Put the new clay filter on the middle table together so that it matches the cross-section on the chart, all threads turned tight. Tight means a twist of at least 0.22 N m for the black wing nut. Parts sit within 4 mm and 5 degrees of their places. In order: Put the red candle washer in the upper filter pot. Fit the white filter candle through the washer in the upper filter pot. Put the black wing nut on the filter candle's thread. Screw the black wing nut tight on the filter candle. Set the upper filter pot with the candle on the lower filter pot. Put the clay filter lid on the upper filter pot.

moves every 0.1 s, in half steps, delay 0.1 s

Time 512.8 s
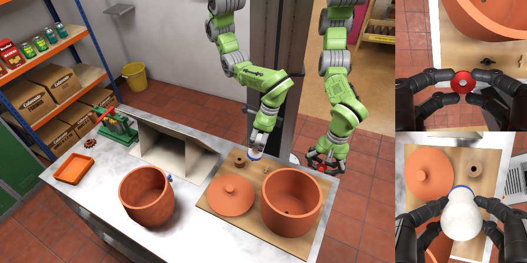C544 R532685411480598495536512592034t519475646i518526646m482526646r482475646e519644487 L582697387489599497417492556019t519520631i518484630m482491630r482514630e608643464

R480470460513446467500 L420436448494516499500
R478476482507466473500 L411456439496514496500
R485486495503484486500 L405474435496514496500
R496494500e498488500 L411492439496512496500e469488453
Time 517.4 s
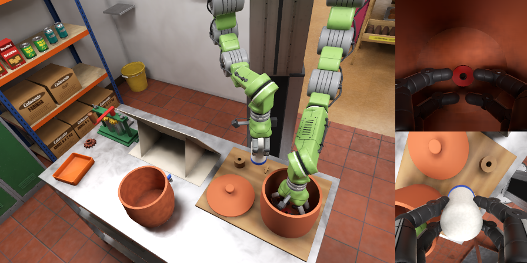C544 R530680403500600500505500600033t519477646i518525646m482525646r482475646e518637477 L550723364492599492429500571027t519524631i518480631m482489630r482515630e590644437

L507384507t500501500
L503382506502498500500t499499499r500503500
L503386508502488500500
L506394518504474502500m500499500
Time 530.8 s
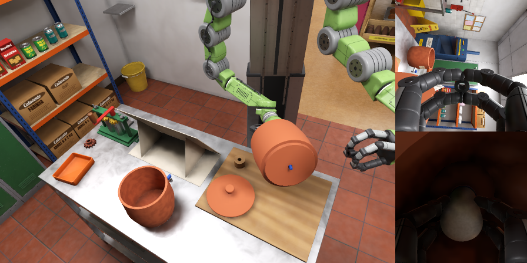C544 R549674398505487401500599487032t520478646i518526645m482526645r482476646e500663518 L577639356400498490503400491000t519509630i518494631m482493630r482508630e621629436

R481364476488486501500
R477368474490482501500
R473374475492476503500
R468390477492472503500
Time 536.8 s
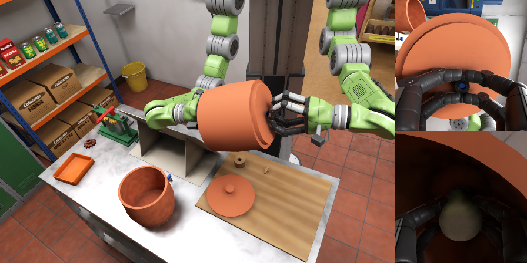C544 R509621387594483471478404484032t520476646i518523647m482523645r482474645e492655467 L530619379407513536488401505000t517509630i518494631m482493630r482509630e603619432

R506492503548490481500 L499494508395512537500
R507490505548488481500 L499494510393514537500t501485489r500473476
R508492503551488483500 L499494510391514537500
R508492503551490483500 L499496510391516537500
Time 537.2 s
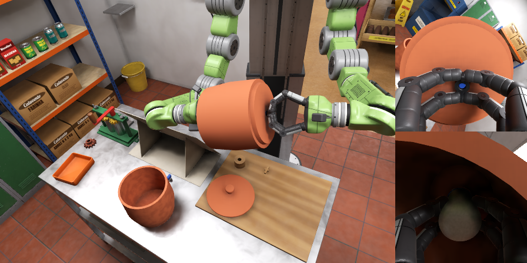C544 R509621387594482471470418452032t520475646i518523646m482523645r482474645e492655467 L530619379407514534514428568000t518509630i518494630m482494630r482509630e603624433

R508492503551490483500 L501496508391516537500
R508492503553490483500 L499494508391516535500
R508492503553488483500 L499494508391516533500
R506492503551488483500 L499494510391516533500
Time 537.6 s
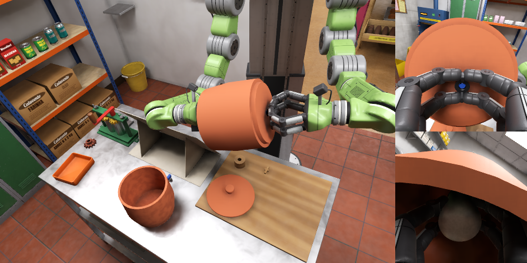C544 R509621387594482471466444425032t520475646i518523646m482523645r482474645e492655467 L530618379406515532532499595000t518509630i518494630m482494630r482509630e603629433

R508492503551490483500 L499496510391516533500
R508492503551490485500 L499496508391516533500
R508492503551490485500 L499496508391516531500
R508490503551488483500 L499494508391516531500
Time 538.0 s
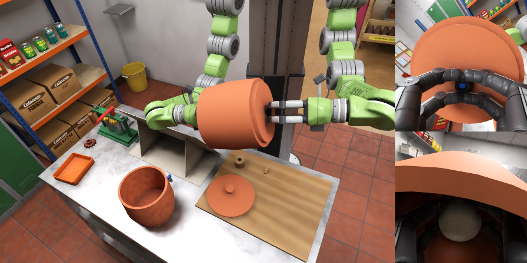C544 R509621387594482471467477408032t520476646i518523646m482524645r482474645e492655467 L530618380406515531532570564000t518509630i518494630m482494630r482509630e603634433

R508492503553488483500 L499494506391518531500
R508492503553490485500 L499496506391518531500
R509492505551490485500 L499496506391518531500
R509492505551488483500 L499496506389518531500
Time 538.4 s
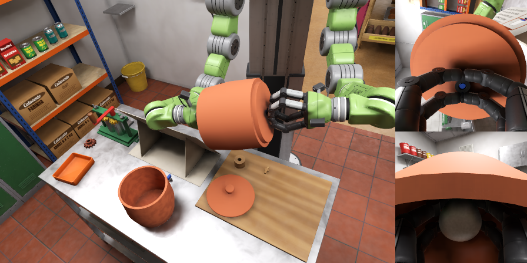C544 R509621386594482470473514405032t520476646i518523646m482524645r482474645e492654467 L530618380406516530515599495000t518509630i518494630m482494630r482509630e602637432

R509492505551488483500 L499496506389520531500
R509492505553488483500 L501498506391520531500
R509492505553488483500 L500498504391520533500
R508492503551486483500 L500498504391520533500
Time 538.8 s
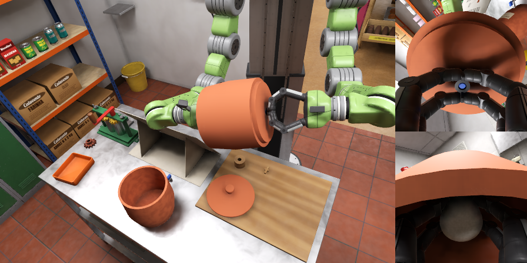C544 R509621387594482470482550415032t520477646i518525646m482525645r482476645e492654467 L530618380406517530489569428000t518509630i518494631m482494630r482509630e602640431

R508492503551486483500 L500496504391518531500
R509492505547488485500 L500496504399518530500
R509492507531492489500 L500496504434512521500
L499496506471506509500
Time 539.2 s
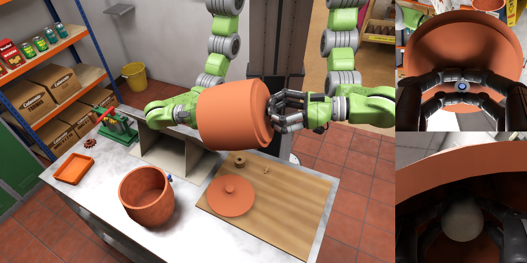C544 R509621386594482470494576435032t520478645i518526646m482526645r482477645e492654467 L530618380406517530470502405000t518509630i518494631m482494630r482509630e602642430

hold
hold
hold
L502496502t500489493i500522483m500519486r500477483
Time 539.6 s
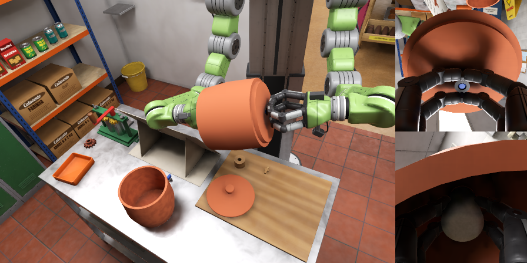C544 R509621387594482470495578437032t520478645i518526646m482527645r482477645e492654467 L530618380406517530469496405000t518509630i518494631m482494630r482509630e602642430

L506494501t500496498i500509495m500507496r500491495
L520492498t500501500i500501500m500500501r500500501
R509492505492498501500 L534490495506498499500t500502500i500499500m500499500r500501500
R505492506457506512500 L532490495539492488500t500502499i500499499m500499499r500502499
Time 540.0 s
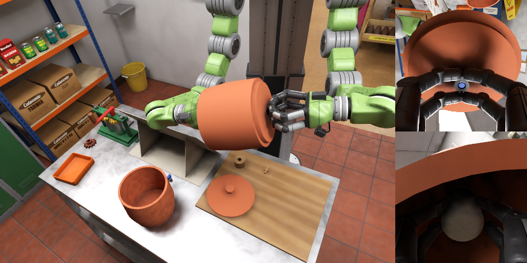C544 R509621386594482470495578437032t520478645i518526646m482527645r482477645e492654467 L531618380406517530469496405001t518510631i518492632m482492632r482509631e602642430

R503492506418514524500 L518494498578486476500t500503499i500499498m500499498r500503499
R503492506394518529500 L506496501601482470500t500505500i500494499m500494498r500506500
R505492506388518529500 L502498504607482467500t500510501i500487500m500489498r500511500
R505492506389518531500 L502498504607482467500t500508501m500490499r500509500
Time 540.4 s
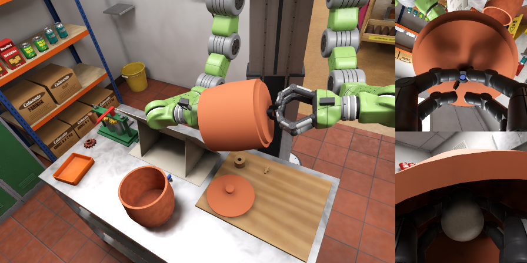C544 R509621386594482470476530408032t520478645i518526646m482526645r482477645e492654467 L534617379406517529483551416009t518514630i518489630m482487630r482514630e604640429

R504490504389520531500 L503498506605482467500m500494500
R503492506388520529500 L503498506607480467500
R505490506390520529500 L503496506605480467500
R505490506390520529500 L502498504605482469500
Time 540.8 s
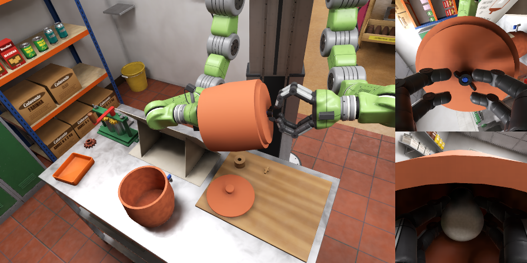C544 R509621387594483471466452419032t520478646i518525646m482526645r482476645e492654467 L534617379406517529509596474026t518521631i518480631m482479630r482521630e604638430

R504490504388520529500 L502498504605482469500
R502490504388520529500 L505498506607480467500
R502492504390520529500 L505498506605480467500
R503490506390522529500 L503498506605482469500
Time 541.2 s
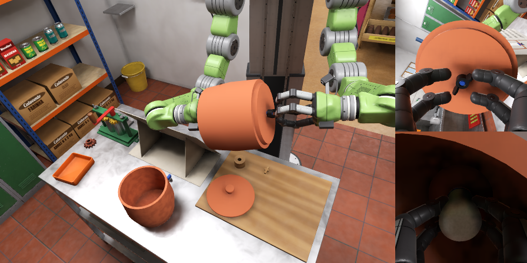C544 R509621386594483471477404482032t520476646i518523646m482523645r482474645e492655466 L534617379406517529530583547026t518521631i518479631m482479630r482521630e604635432

R505492506388522529500 L502496504605482469500
R505490506388520529500 L502496504605482467500
R504492504388520529500 L503496506605480467500
R502492504390520529500 L503498506605480467500
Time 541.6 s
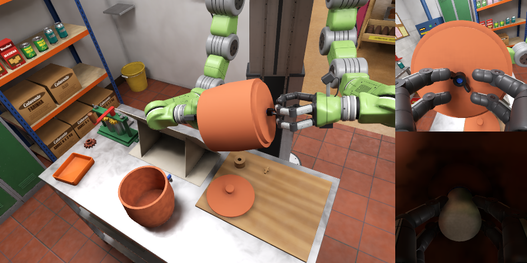C544 R510621387594483471502417556032t521475646i518523646m482523645r482474645e492655466 L534617379406517530533521592026t518521631i518479631m482479630r482521630e604632433

R502490504388522529500 L503498506607480467500
R503490506388522529500 L504498504605480469500
R505492506390522529500 L505498506605480469500
R505492506390522529500e500500496 L503498506605482467500e500468502
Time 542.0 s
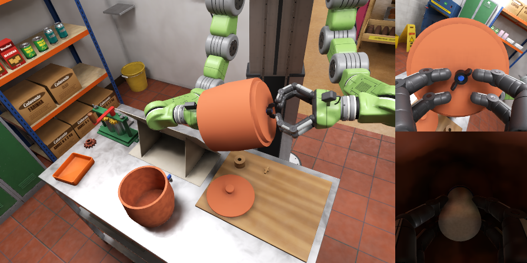C544 R509621386594483471526482595032t521476646i518523646m482523645r482474645e492656466 L534617379406517529516445582026t518521631i518479631m482479630r482521630e605628434

R504490504388520529500 L503496506605482467500
R504490504388520529500 L502498504605482467500
R502490504396520527500 L502498504599482470500
R503492506433514517500 L502496504564488479500
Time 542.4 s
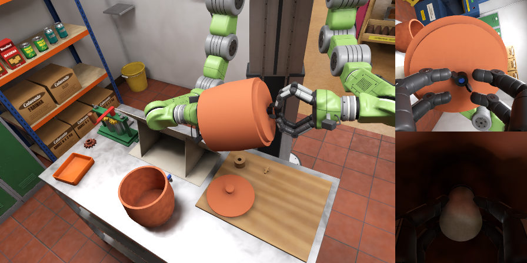C544 R510621386594483472533558574032t521477645i518525646m482525645r482476645e492656466 L534617379406517530490403523026t518521631i518479631m482479630r482521630e605622435

R503492506472506505500 L503498506525494491500
hold
hold
L505496506
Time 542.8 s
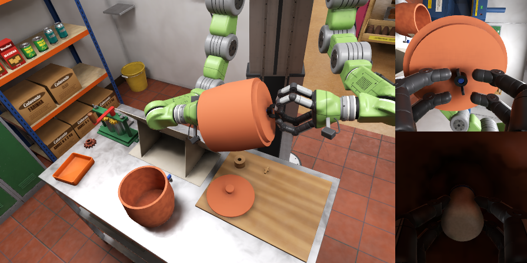C544 R509621387594483471532574559032t521478645i518526646m482526646r482477645e492656466 L534617379406517530483402503026t518521631i518479631m482479630r482521630e605620436

L505496506504500500500t500496500i500503500m500502500r500497500
L503498508523494494500t500494500i500505500m500505500r500495500
L501498510539490488500i500505500
L493500513531492491500t500497500i500505500m500505500r500495500
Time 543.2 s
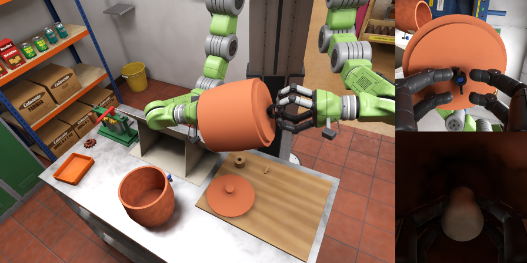C544 R509621386594483471532574560032t521478645i518526646m482526646r482477645e492656466 L534617379406517529480402492018t518517631i518483631m482482630r482518630e605620436

R505490506 L485500512514496497500t500498500i500505500m500505500r500495500
L483502510t500497500i500505500m500505500r500495500
L487500507t500497500i500505500m500505500r500495500
L495500507t500496500i500505500m500505500r500495500
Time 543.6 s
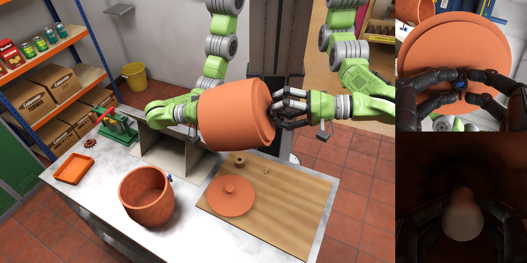C544 R510621387594483471532574560032t521478645i518526646m482526646r482477645e492656466 L531617380406517528478404482009t518513631i518488631m482488630r482512630e604620438

Lt500496500i500505500m500505500r500495500
Lt500496500i500505500m500505500r500495500
R505492506504498496500 L505496506492500503500t500496500i500500499m500502500r500501500
R505492506537492486500 L503496506459508512500t500498498i500506496m500505497r500495497
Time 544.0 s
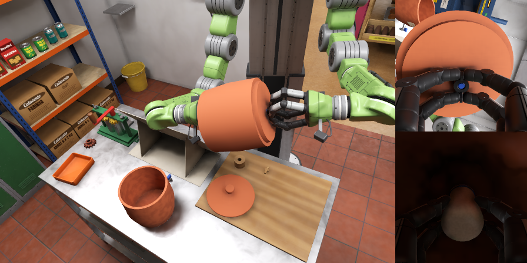C544 R509621386594483471532573560032t521478645i518526646m482526646r482477645e492656466 L531618380406517528478404482001t518509631i518492632m482492631r482509631e604620438

R504490504574486474500 L503496506422514522500t500492493i500517488m500515490r500484489
R504490504595482468500 L502496504400518528500t500486488i500526480m500522482r500474480
R502492504599480468500 L502498504397518531500t500485488i500528477m500524480r500472477
R502492504599480468500 L502498504397520531500i500527478r500472478
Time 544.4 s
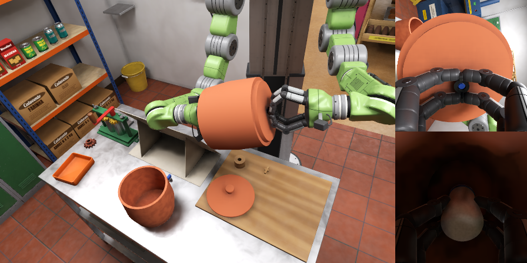C544 R510621387594482471533528590032t521478645i518526646m482526646r482477645e492656466 L530618380406517528494407536000t519507629i518492631m482494630r482509631e604623438

R502492504599480468500 L503496506395520531500
R503492506599480468500 L503496506395520531500
R505492506599480468500 L503496506395518531500
R505492506599482468500 L503496506395518531500
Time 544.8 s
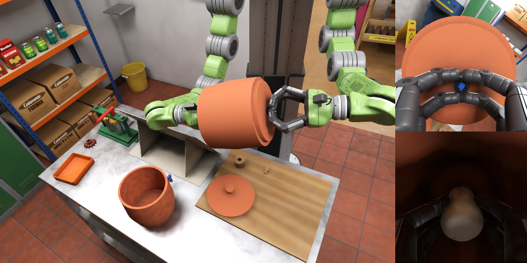C544 R509621387594482472519457588032t521478645i518525646m482525646r482476645e492655466 L530618380406517529519455588000t519507629i518492631m482494630r482509631e603628436

R504492504599482468500 L502498504395520531500
R502492504599480468500 L502498504397520531500
R502492504599480468500i500458478m500459478 L502498504397520531500
R504492504599480468500 L502496504397520531500
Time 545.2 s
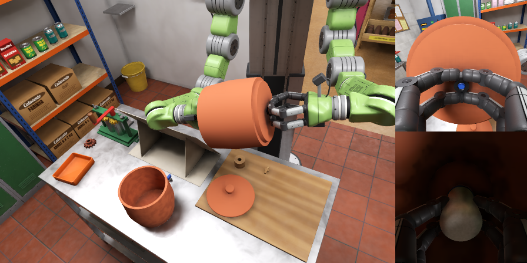C544 R509621387594482471495408540032t521476645i518524646m482524646r482475646e492655466 L530618380406517529532529590000t519507630i518492631m482494630r482509631e603632435

R504490504599480468500 L503496506395520531500
R504492504601480468500 L503496506395520531500
R504492504601480468500 L503498506395518531500
R504492504599482470500i500460479m500460479 L503496506395518531500
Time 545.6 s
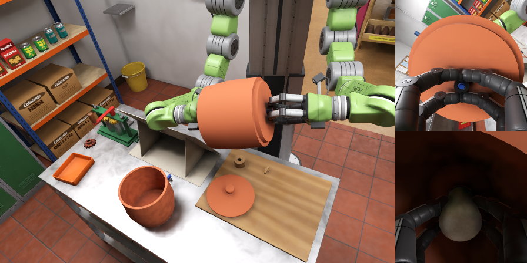C544 R510621387594482472473409469032t520476645i518524646m482524645r482474646e492655466 L530618380406517529528587541000t519507630i518492631m482494630r482509631e603635433

R503492506599482470500 L503496506395518531500
R503492506599480468500 L502496504397520531500
R502492504599480468500 L502498504397520531500
R504492504599480468500 L504498504395518531500
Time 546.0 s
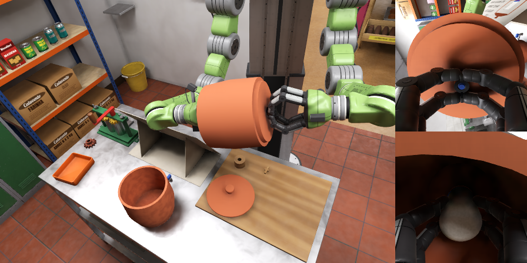C544 R509621387594482472466458416032t520476645i518524646m482524645r482475646e492654467 L530618380406517530507595469000t519507630i518492631m482494630r482509631e602638432

R504492504601480470500 L504496504395518531500
R505492506601480470500 L505496506395518531500
R503490506599480470500 L505496506395518531500
R503492506599480468500 L503496506395518531500t500485488m500525478r500473477
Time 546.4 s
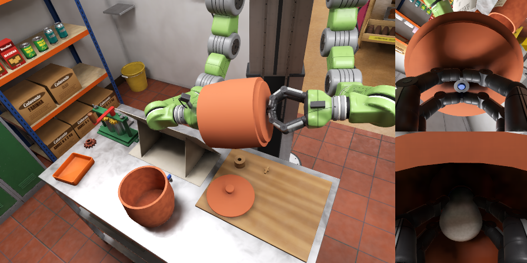C544 R510621386594482471477530407032t520477645i518524646m482525645r482475646e492653467 L530618380406517529482549415000t519507630i518492631m482494630r482509631e602641431

R503492506594482470500 L502496504402518528500
R503492506560488480500i500458478m500457478 L504496504436512519500
Ri500456477m500456477r500540478 L504496504
hold
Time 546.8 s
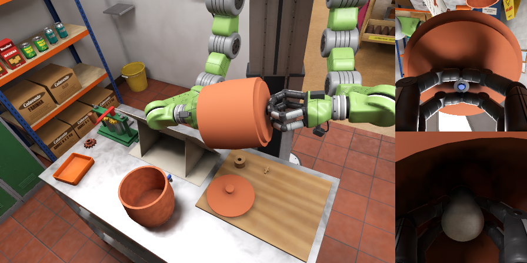C544 R509621386594482471494575434032t520479645i518526646m482527646r482477645e492653467 L530618380406517529469494405000t519507630i518492631m482494630r482509631e602642430

hold
L506496503t499487490i500525481m500523480r500474479
L510496501t500494496i500513493m500512492r500487492
R503492506500498498500 L524492498t501500500i500501500m500501500r500499500
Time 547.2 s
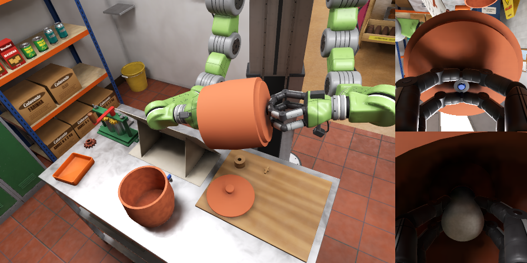C544 R510621386594482471494575435032t520479645i518526646m482527646r482477645e492653467 L530618380406517529469493405000t518507630i518492631m482494630r482509631e602642430

R503492506494500501500 L538490494506498499500t500501500i500499500m500499500r500501500
R501494506457508510500 L536492494541492488500t500502499i500499499m500498499r500502499
R501492506418516522500 L520496498580486476500t500503499i500499498m500498499r500502499
R502490504396518529500 L504498504603482469500t500506500i500494499m500493500r500505500
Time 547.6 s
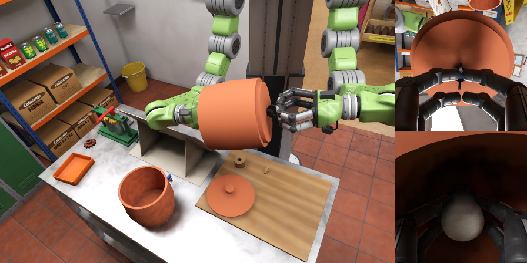C544 R510622387594482471487562423032t520479645i518526646m482527645r482477645e493653467 L535617379406517529473512405001t519509630i518491631m482492630r482510631e604641429

R502488504392520529500 L501498506607482469500t500511502i500489500m500488501r500510500
R502492504390520529500 L501498506607482469500t499510501i500490500m500489500
R505490506390520529500 L502498504605482467500
R505492506392520529500 L502498504605480467500
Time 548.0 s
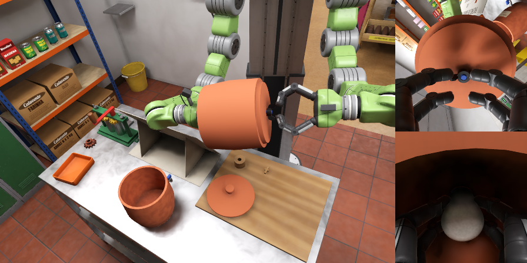C544 R509621386594483471469489406032t520478645i518526646m482526645r482477645e492654467 L535617379406517529495579438023t518520631i518481631m482481631r482519631e604639430

R505490506392520529500 L503498506605480469500
R504492504392520529500 L503498506607480469500
R504488504392520529500 L505498506607482469500
R502490504392520529500 L504496504605482469500
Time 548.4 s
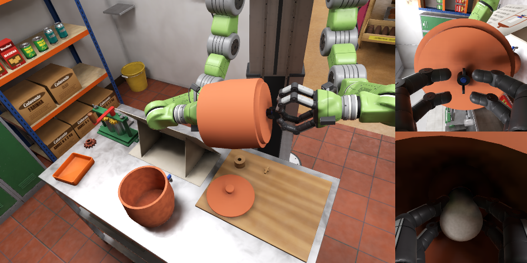C544 R510621387594483471469422446032t520477646i518524646m482524645r482475645e492654467 L535617379406517529520597510026t518521631i518479631m482479630r482521631e604637431

R502492504392520529500 L502498504605482467500
R503492506392520529500 L502498504605480467500
R505490506392520529500 L503498506605480469500
R505490506390520529500 L503498506607480469500
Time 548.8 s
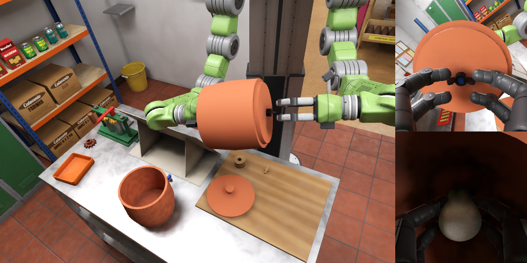C544 R509621386594483471488402518032t521476646i518523646m482523645r482474645e492655467 L535617378406517529534557575026t518521631i518479631m482479630r482521631e605634432

R505492506392520529500e500502496 L503496506605482469500e500472504
R504492504392520529500e500504496 L503496506605482469500
R502490504390522529500 L503496506607480467500
R502490504392520529500 L502498504607480467500
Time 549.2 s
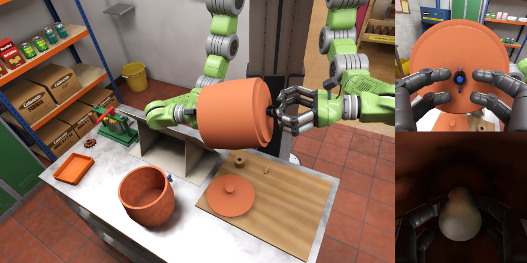C544 R510621387594483471514442580032t521476646i518523646m482523645r482474645e492655466 L535617379406517529527483595026t518521631i518479631m482479630r482521631e605629434

R503490506392520529500 L504498504605480469500
R505492506392520529500 L505498506605480469500
R505492506390520529500 L503498506605480469500
R504490504390520529500 L503496506607482467500
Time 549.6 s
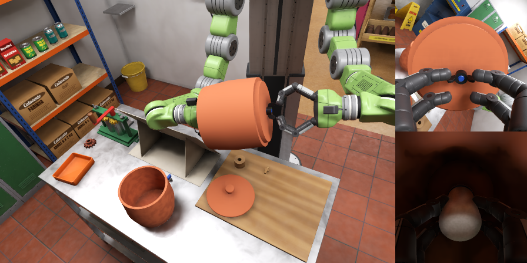C544 R509621387594483471531516594032t521476646i518524646m482523645r482475645e492656466 L535617379406517529503418558026t518521631i518479631m482479630r482521631e605625435

R502490504398520526500 L503498506599484470500
R502492504433514515500 L502498504564488481500
L502498504
R505492506
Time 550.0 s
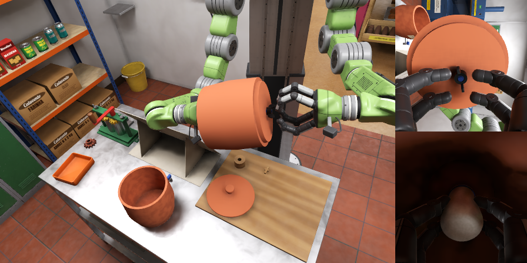C544 R509621386594482471533569565032t521478645i518526646m482525645r482476645e492656466 L535617379406517529484401504026t518521631i518479631m482479630r482521631e605621436

L505498506500500500500
hold
hold
hold
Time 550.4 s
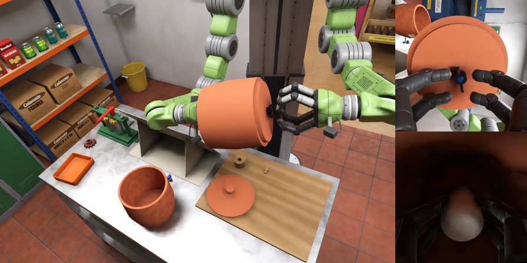C544 R510621387594482471533569565032t521478645i518526646m482526646r482477645e492656466 L535617379406517529484401503026t518521631i518479631m482479630r482521631e605620436

hold
hold
L497498508519496494500t500495500i500503500m500503500r500496499
L491500513537492488500t500493500i500505500m500505500r500494499
